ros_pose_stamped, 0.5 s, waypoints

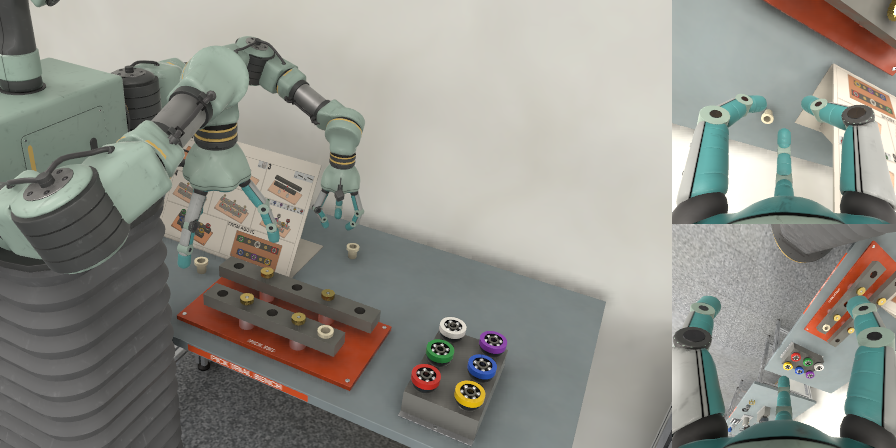R 382 15 446, 0 0 -100, 0 100 0, 142, tips 0 -82 147, 71 41 147, -71 41 147. L 331 558 176, 0 -1 -100, -59 -81 1, 46, tips 0 31 146, 27 -16 147, -27 -15 147. Base. Camera 880 -658 971, -35 78 -52, 89 45 6
right_pose: {position: {x: 0.3821, y: 0.0147, z: 0.4457}, orientation: {x: -0.001, y: -1.000, z: 0.000, w: 0.001}}
right_gripper: {position: 0.1421}
right_thumb: {thumb_x: 0.0000, thumb_y: -0.0818, thumb_z: 0.1467}
right_index: {index_x: 0.0707, index_y: 0.0408, index_z: 0.1467}
right_middle: {middle_x: -0.0707, middle_y: 0.0408, middle_z: 0.1467}
left_pose: {position: {x: 0.3310, y: 0.5583, z: 0.1761}, orientation: {x: 0.951, y: -0.310, z: 0.002, w: 0.004}}
left_gripper: {position: 0.0462}
left_thumb: {thumb_x: 0.0000, thumb_y: 0.0311, thumb_z: 0.1461}
left_index: {index_x: 0.0268, index_y: -0.0157, index_z: 0.1466}
left_middle: {middle_x: -0.0270, middle_y: -0.0154, middle_z: 0.1468}
base: {forward: 0.0000, left: 0.0000, turn_left: 0.000}

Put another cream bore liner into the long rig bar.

right_pose: {position: {x: 0.3827, y: 0.0145, z: 0.4455}, orientation: {x: -0.001, y: -1.000, z: 0.001, w: 0.002}}
left_pose: {position: {x: 0.3306, y: 0.6760, z: 0.0931}, orientation: {x: 1.000, y: 0.026, z: -0.002, w: 0.002}}
left_gripper: {position: 0.0463}
left_thumb: {thumb_x: 0.0000, thumb_y: 0.0307, thumb_z: 0.1461}
left_index: {index_x: 0.0271, index_y: -0.0159, index_z: 0.1467}
left_middle: {middle_x: -0.0270, middle_y: -0.0153, middle_z: 0.1468}
base: {forward: 0.0002, left: 0.0001, turn_left: 0.000}
